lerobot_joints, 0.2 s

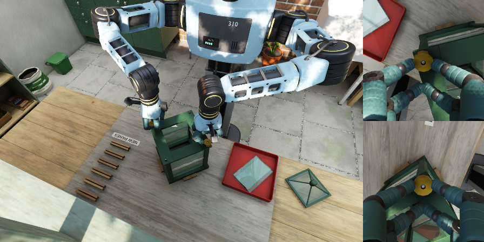R joints 104 37 -104 96 -79 83 47, 491 -139 219, 0 0 -100, -98 -18 0, 18, tips 18 -18 130, 19 17 131, -19 5 127, -19 -5 126. L joints 104 22 -104 90 -76 81 3, 483 50 219, 0 0 -100, 47 -88 0, 18, tips 19 17 130, 19 -18 131, -19 -6 126, -19 4 126. Torso joints 772. Camera 846 125 810, -54 -25 -80, -35 93 -5
{"right_j1.pos": 104.0, "right_j2.pos": 36.8, "right_j3.pos": -104.0, "right_j4.pos": 95.8, "right_j5.pos": -79.2, "right_j6.pos": 83.4, "right_j7.pos": 46.7, "right_grip.pos": 16, "right_thumb_x.pos": 17.9, "right_thumb_y.pos": -17.6, "right_thumb_z.pos": 130.3, "right_index_x.pos": 18.6, "right_index_y.pos": 17.0, "right_index_z.pos": 130.8, "right_middle_x.pos": -18.6, "right_middle_y.pos": 5.0, "right_middle_z.pos": 126.5, "right_ring_x.pos": -18.6, "right_ring_y.pos": -5.4, "right_ring_z.pos": 126.4, "left_j1.pos": 104.2, "left_j2.pos": 22.0, "left_j3.pos": -104.1, "left_j4.pos": 89.5, "left_j5.pos": -76.5, "left_j6.pos": 81.5, "left_j7.pos": 2.7, "left_grip.pos": 16, "left_thumb_x.pos": 18.5, "left_thumb_y.pos": 16.5, "left_thumb_z.pos": 130.0, "left_index_x.pos": 18.6, "left_index_y.pos": -17.9, "left_index_z.pos": 130.7, "left_middle_x.pos": -18.6, "left_middle_y.pos": -6.1, "left_middle_z.pos": 126.4, "left_ring_x.pos": -18.6, "left_ring_y.pos": 4.3, "left_ring_z.pos": 126.1, "t1.pos": 772.2}

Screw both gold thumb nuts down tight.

{"right_j1.pos": 104.0, "right_j2.pos": 36.7, "right_j3.pos": -104.0, "right_j4.pos": 95.8, "right_j5.pos": -79.2, "right_j6.pos": 83.4, "right_j7.pos": 46.9, "right_grip.pos": 3, "right_thumb_x.pos": 18.2, "right_thumb_y.pos": 4.9, "right_thumb_z.pos": 120.4, "right_index_x.pos": 18.6, "right_index_y.pos": -15.0, "right_index_z.pos": 113.7, "right_middle_x.pos": -18.6, "right_middle_y.pos": -12.9, "right_middle_z.pos": 114.8, "right_ring_x.pos": -18.6, "right_ring_y.pos": 12.5, "right_ring_z.pos": 116.0, "left_j1.pos": 104.4, "left_j2.pos": 23.3, "left_j3.pos": -104.2, "left_j4.pos": 90.5, "left_j5.pos": -76.9, "left_j6.pos": 81.3, "left_j7.pos": -15.5, "left_grip.pos": 3, "left_thumb_x.pos": 18.7, "left_thumb_y.pos": -3.0, "left_thumb_z.pos": 121.4, "left_index_x.pos": 18.6, "left_index_y.pos": 15.1, "left_index_z.pos": 112.7, "left_middle_x.pos": -18.6, "left_middle_y.pos": 11.4, "left_middle_z.pos": 115.9, "left_ring_x.pos": -18.6, "left_ring_y.pos": -13.1, "left_ring_z.pos": 115.6, "t1.pos": 772.2}
